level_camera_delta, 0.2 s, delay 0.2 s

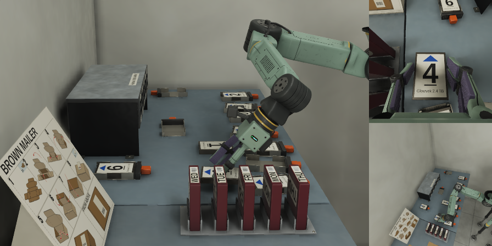R 84 489 1117, -64 77 6, 8 0 100, 69. Base. Camera 549, 0 32 95, 100 0 0

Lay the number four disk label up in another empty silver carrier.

R535477580500503500491
